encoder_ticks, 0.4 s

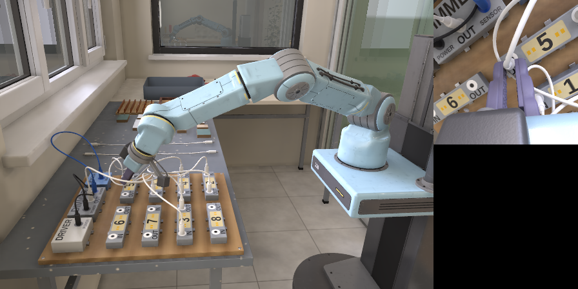R joints -34 66 -38 62 10 40 22, 792 154 81, 49 -22 -84, -40 -92 0, 10. Torso joints 468. Camera 641 968 500, -10 -92 -37, -99 10 2
1667,2797,1614,2752,2158,2503,2299,10,468

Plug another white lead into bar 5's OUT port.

1664,2805,1611,2755,2163,2486,2309,0,468
